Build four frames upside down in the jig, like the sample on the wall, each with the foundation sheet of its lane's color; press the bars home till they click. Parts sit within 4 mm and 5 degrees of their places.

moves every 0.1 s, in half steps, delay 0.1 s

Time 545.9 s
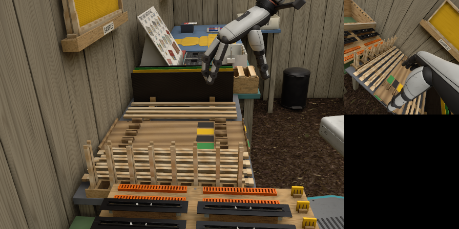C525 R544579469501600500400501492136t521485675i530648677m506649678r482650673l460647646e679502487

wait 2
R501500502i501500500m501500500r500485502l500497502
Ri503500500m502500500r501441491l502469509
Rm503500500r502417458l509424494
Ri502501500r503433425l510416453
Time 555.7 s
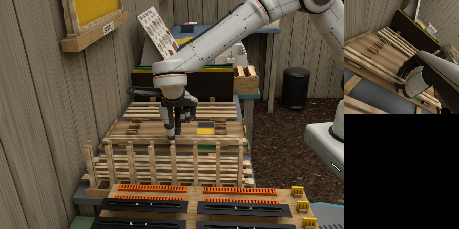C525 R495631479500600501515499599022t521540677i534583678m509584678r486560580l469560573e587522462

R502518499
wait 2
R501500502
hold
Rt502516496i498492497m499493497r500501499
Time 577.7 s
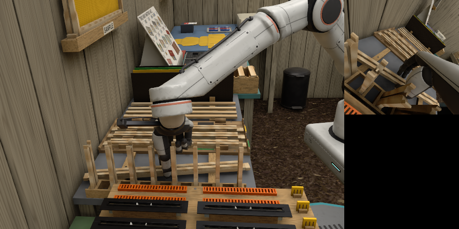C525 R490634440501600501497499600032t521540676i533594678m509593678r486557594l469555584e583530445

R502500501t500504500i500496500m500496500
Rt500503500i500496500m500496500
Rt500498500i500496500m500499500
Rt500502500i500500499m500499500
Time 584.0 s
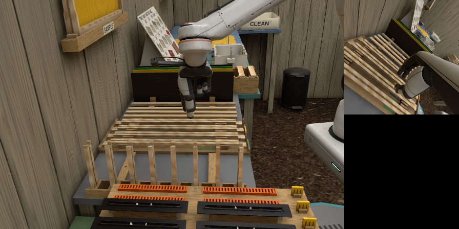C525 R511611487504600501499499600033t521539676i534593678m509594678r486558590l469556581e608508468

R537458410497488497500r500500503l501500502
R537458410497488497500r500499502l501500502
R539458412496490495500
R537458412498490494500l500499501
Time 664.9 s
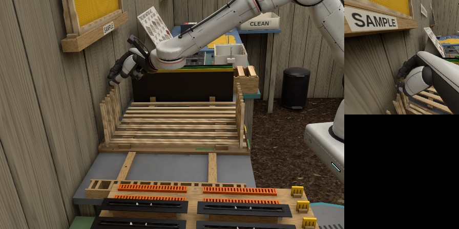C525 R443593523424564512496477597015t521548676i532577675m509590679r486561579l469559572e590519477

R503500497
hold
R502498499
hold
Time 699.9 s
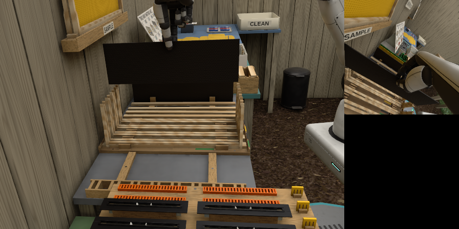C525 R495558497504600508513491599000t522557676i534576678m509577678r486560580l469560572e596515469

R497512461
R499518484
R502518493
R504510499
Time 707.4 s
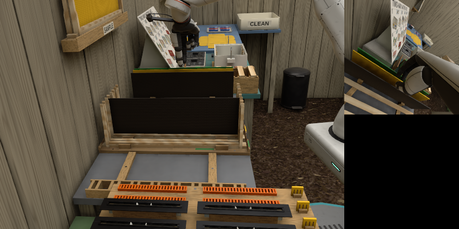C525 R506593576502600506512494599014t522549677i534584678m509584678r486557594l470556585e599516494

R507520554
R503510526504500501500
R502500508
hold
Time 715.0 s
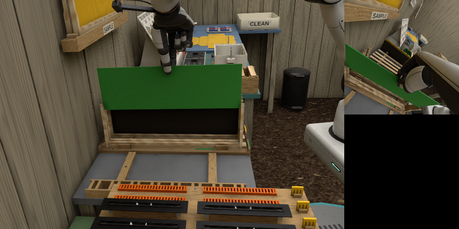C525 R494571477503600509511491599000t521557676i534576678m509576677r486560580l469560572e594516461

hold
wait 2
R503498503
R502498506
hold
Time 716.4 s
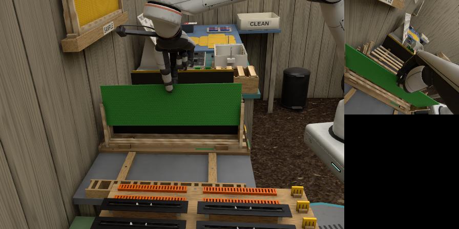C525 R495588477502600510511490599000t521557676i534576678m509576677r486560580l469560572e595516461

R504558499
R502538501
R502526501
R502520501
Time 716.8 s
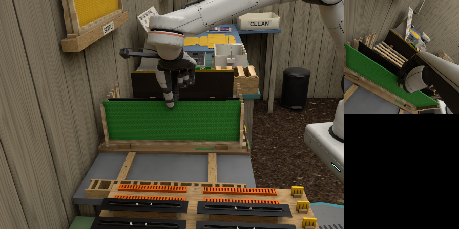C525 R495600477502599510511490599000t521557676i534576678m509576677r486560580l469560572e594517461

R502510501
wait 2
Rt501513496i498493498m500494497
Rt500504499i499498499m500498499
Rt500499500i500501500m500501500
Rt500499500m500501500
Rt500498500i500502500m500502500
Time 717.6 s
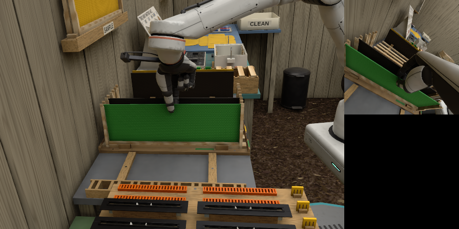C525 R495602477502600510511490599001t521555676i534577678m509577678r486560580l469560572e593517461

Rt500498500i500502500m500502500
Rt500495500i500506500m500506500r500499502l500499502
Rr500496504l500500504
Rr500498508l500499505
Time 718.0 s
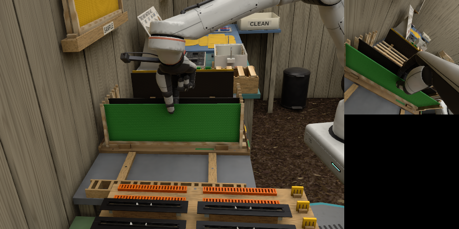C525 R495602477502600510511490599009t521551676i534582678m509582678r486559581l468559574e593517461

Rr500499506l501497508
R502494501r500500504
R502470501r500500503l501500503
R503446510r500500503l501500502
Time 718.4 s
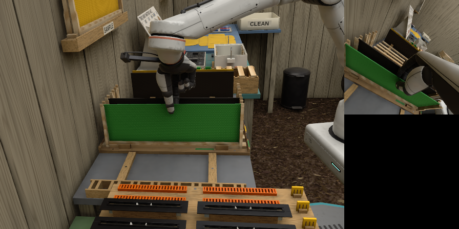C525 R495601477502599510511490599013t521549676i534584678m509584678r486557589l469556582e593517461

R505446540r500500503
R509464574r500500503
R511484597r500500503l500499501
R513492604
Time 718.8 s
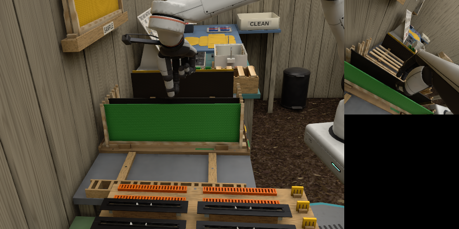C525 R496592488502600510511490599013t521549676i534584678m509584678r486557593l470556584e597515464

R513498604
R513498602
R513500604
R513498602
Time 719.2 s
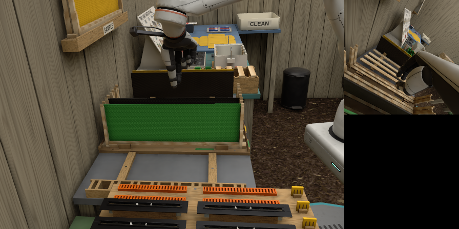C525 R498592510502600509511491599013t521549676i534584678m509584678r486557594l469555584e600512471

R515498602
R515498604
R513498604
R513498602
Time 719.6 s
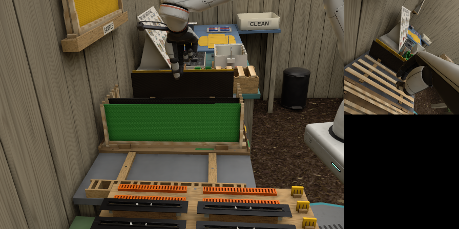C525 R501592532502600508511491599013t521549676i534584678m509584678r486557594l469555584e602511478

R513498604500500500500
R512498601
R513498602
R512500601502502501500
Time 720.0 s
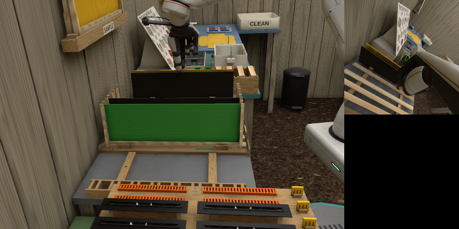C525 R504592554503600507511492599013t521549676i534584678m509584678r486557594l469555584e601512485

R513510598
R514518592
R510520572
R507516548
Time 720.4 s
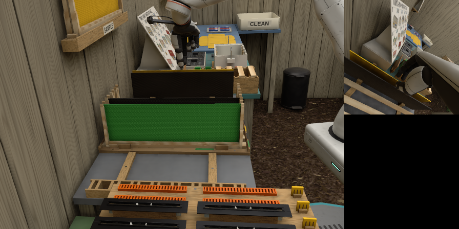C525 R506595575503600507512493599013t521549676i534584678m509584678r486557594l469555584e599515493

R503508524
hold
R501498498
hold
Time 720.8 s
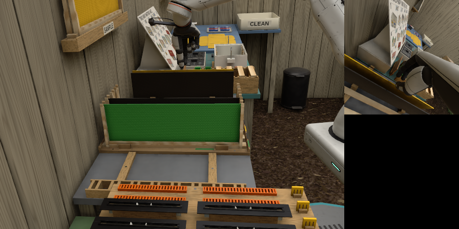C525 R507597580502600508512492599013t521549676i534584678m509584678r486557594l469555584e598517496

R501500498
R502510491501500502500
R502522485
R504524486502500501500
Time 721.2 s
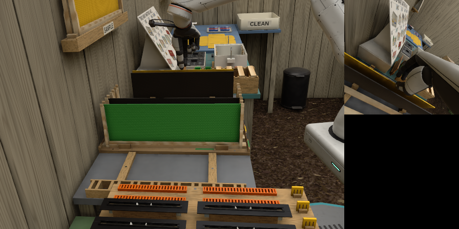C525 R507599579502600508512492599013t521549676i534584678m509584678r486557594l469555584e598517495

R502522493
R503518497
R501516498t500502500i500497500m500498500
R502510499t500504500i500495500m500495500
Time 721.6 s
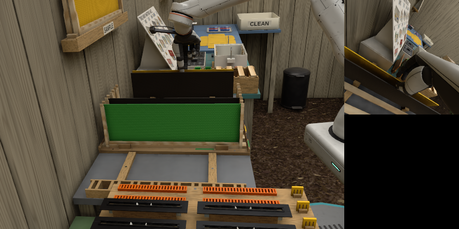C525 R507604578501600509512491599013t521549676i534584678m509584678r486557594l469555584e598517495

R502506499t500504500i500495500
Rt500504500i500494500m500495500
Rt500504500i500494500m500495500
Rt500504500m500495500
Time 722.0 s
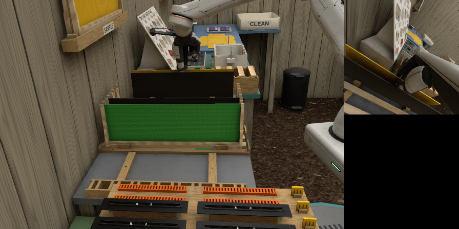C525 R507605578501600509512491599002t521554677i534577679m509578678r486557594l469555584e597517495

Rt500503499i499498499m500499499r500500499
Rt501511496i498496497m499497497r500501496l501501497
Rt502517493i498492496m499494496r500500496l501501496
Rt502517493m499493496r500500496
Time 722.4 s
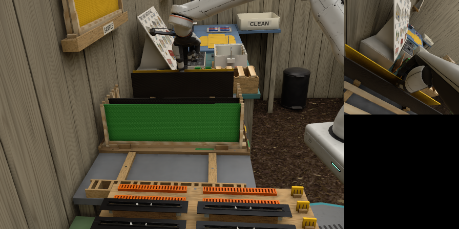C525 R507605578501600509512491599000t521556676i533576678m509576677r486558591l470556582e597517495

Rt502516494i498491497r500500496l501501496
Rm500493497r500500496
Rr500501496l501501497
R503496497r500501496l500501497
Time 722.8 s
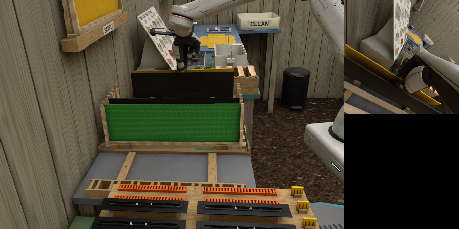C525 R507605578501600509512491599000t521556676i534575678m509576677r486557586l470557578e597517495

R503496495
Rr499501496l500501497
hold
Rr499501497l500501498
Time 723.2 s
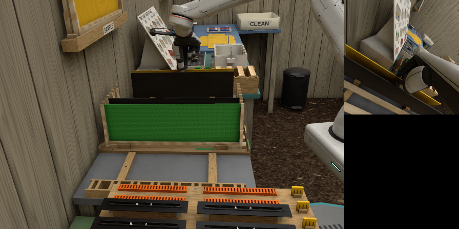C525 R507605577501600509512491599000t521556676i534575678m509576677r486559582l470559574e598517495

hold
R504482499r500502499
R503456497
R501426498
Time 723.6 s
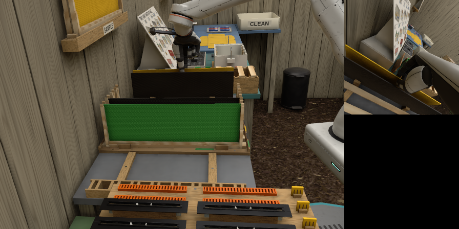C525 R507603577501600509512491599000t521556676i534575678m509576677r486560580l469559573e598517495

R501402496
R501390496
R503386495
R502388493
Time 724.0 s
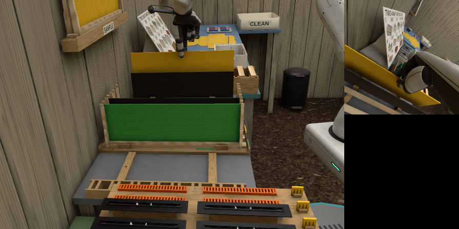C525 R507582577501600509512491599000t521556676i534575678m509576677r486560580l469559573e601514493

R501388489
R496406466
R492436429
R488466401
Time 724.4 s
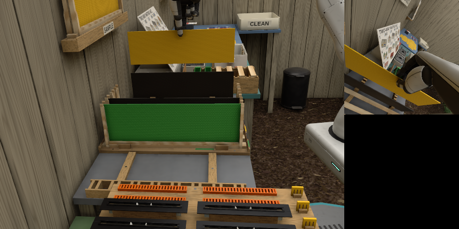C525 R506561571501600509512491599000t521556676i534575678m509576677r486560580l469559573e601514492

R488484391501500498500
R487498387
R488502385
R488500387498500499500
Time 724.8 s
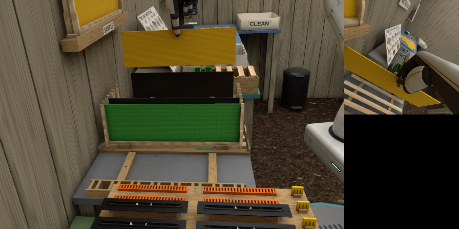C525 R503558548502599511512489599000t521556676i534575678m509576677r486560580l469559573e602511484

R488500387497500497500
R487500387
R487502389
R487502389
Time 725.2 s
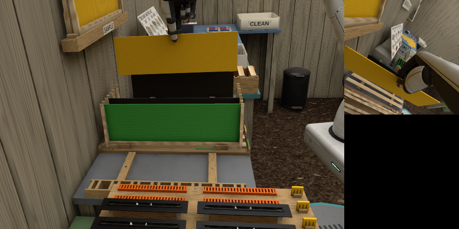C525 R500558524503599510512489599000t521556676i534575678m509576677r486560580l469559573e602511477

R490500399497500497500
R491504419
R494510443
R497516468
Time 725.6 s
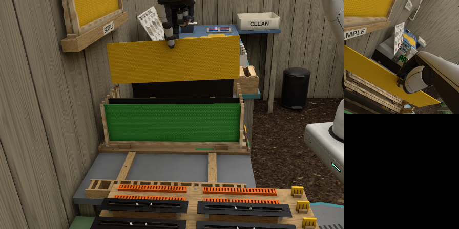C525 R497559505504599510512490599000t521556676i534575678m509576677r486560580l469559573e599513471

R500518485
R503516495
hold
hold
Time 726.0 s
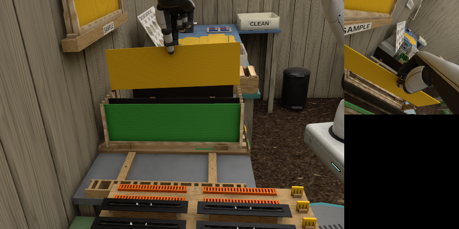C525 R497562501504599509512490599000t521556676i534575678m509576677r486560580l469559573e598513469

hold
hold
hold
R501500502
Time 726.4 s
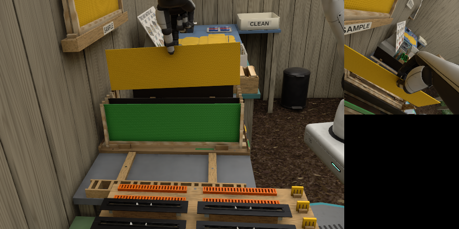C525 R497562501504600509512491599000t521556676i534575678m509576677r486560580l469559573e598513470

hold
hold
R502498501
hold
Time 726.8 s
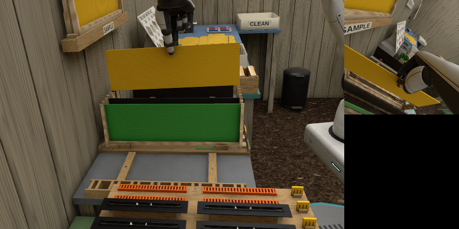C525 R497563502504600509512491599000t521556676i534575678m509576677r486560580l469559573e598513470

hold
R504504505502502499500
R505512509504504499500
R504516507
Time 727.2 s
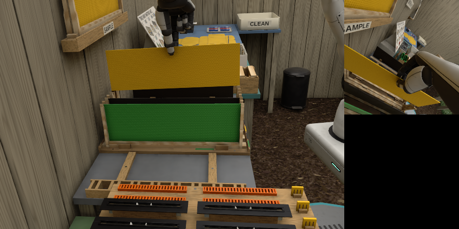C525 R497564502504599510513490599000t521556676i534575678m509576677r486560580l469559573e598513470

R504514505
R503512503
R501512502
R498508501
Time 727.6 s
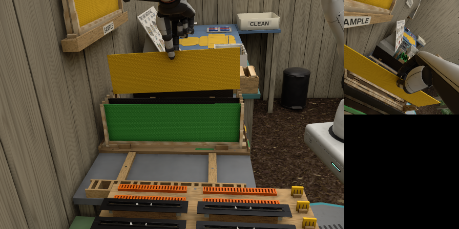C525 R497567503505599511514489598000t521556676i534575678m509576677r486560580l469559573e598513470

R496506501501500502500
R500506500
R506508500501500504500
R508508500
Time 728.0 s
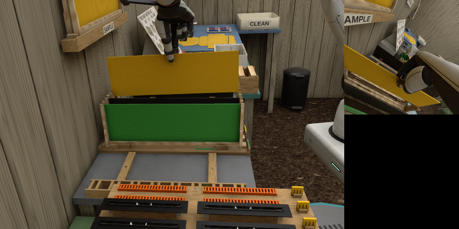C525 R496569503504599511514489598000t521556676i534575678m509576677r486560580l469559573e598514470

R508508500499500504500
R506506498
R504500501501500502500
hold
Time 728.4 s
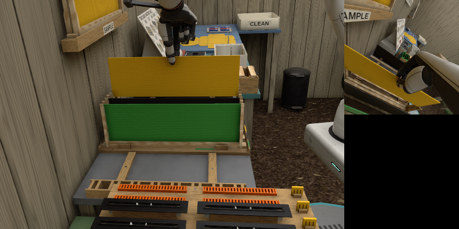C525 R497571503502599511514489598000t521556676i534575678m509576677r486560580l469559573e600512470

hold
R502524501
R502554501
R502574499
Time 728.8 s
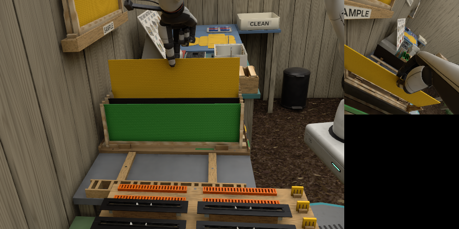C525 R497575503501599511514489598000t521556676i534575678m509576677r486560580l469559573e600512470

R502576499
R504578501
R502574501
R502558501
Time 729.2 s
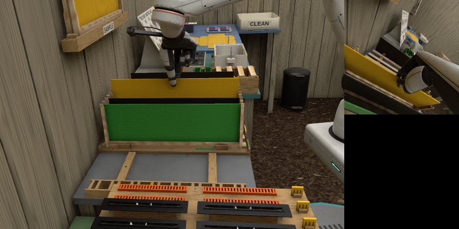C525 R498592503502599511514488598000t521556676i534575678m509576677r486560580l469559573e599513470

R502542499
R502526499
R502520499
R502510501
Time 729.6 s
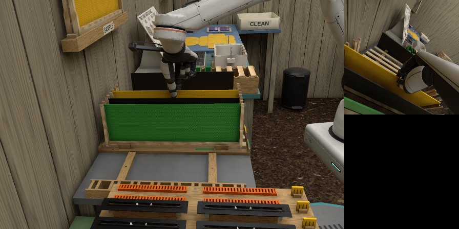C525 R497601503501599511514488598000t521556676i534575678m509576677r486560580l469559573e597514469

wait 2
Rt501512496i499493497m499494497
Rt500504499i500498499m500498499
Rt500499500i500501500m500501500
Rt500499500i499501500
Rt500499500i499502500m500502500
Rt500498500i500502500m500503500
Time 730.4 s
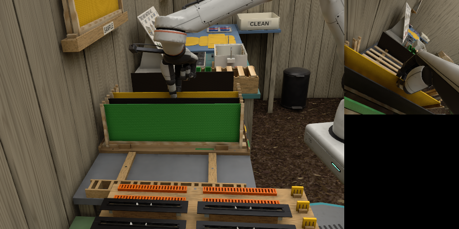C525 R498602503501599511514489598002t521554676i534577678m509577677r486560580l469559573e597514470

Rt500495500i500506500m500506500r500499502l500499502
Rt500495500i500506500r500498506l500500504
Rt500497500r500499505l500499505
Rr500498509l500499503
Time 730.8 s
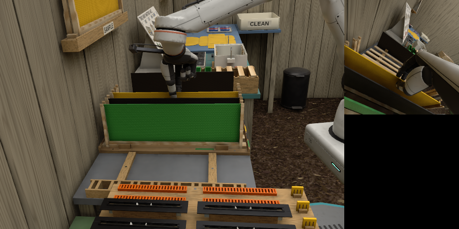C525 R498602503501599511514489598013t521549676i533583678m509583677r486559584l469559576e597514470

R502494501l501496505
R502472501r500499506l501497505
R502448508l501498504
R506446536r500500502l501500503
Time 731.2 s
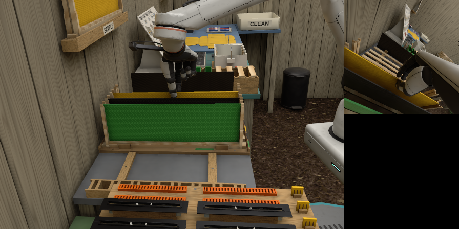C525 R498599504501599511514488598014t521549676i533584678m509584677r486557593l469555582e597514470

R509462568
R514482592498500501500
R513492598
R514498600498498501500
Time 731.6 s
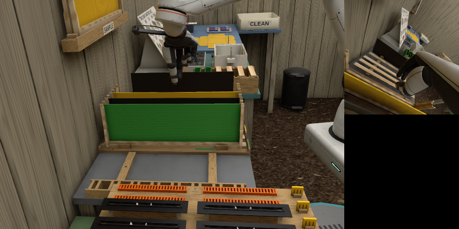C525 R499592518501599510514490598014t521549676i533584678m509584677r486557594l470555584e601512474

R515500602
R516498599500500500500
R515498598500500500500
R514500600
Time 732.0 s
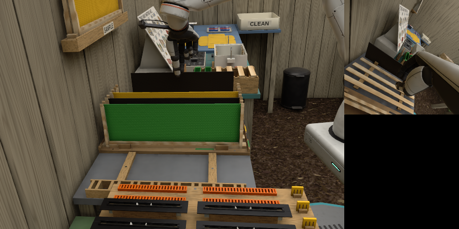C525 R502592540502600508513491599014t521549676i533584678m509584677r486557594l470555584e602511480

R514502600
R513510598501498502500
R513516588
R512520570
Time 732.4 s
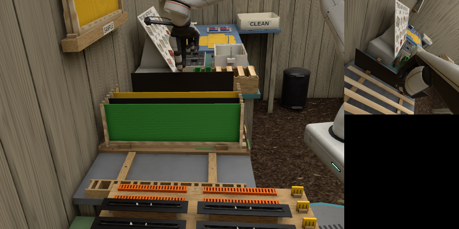C525 R505594561502600507512493599014t521549676i533584678m509584677r486557594l470555584e601513487

R507518546
R505510524
hold
hold
